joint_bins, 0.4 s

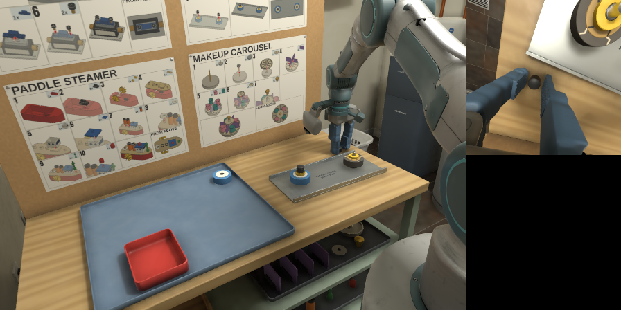R joints 38 63 63 0 53 -30, 589 -435 12, 0 0 -100, 13 99 0, 29. Torso joints 244. Camera -20 404 528, 73 -51 -46, -60 -80 -8

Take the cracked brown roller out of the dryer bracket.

127 122 132 128 130 129 81 128
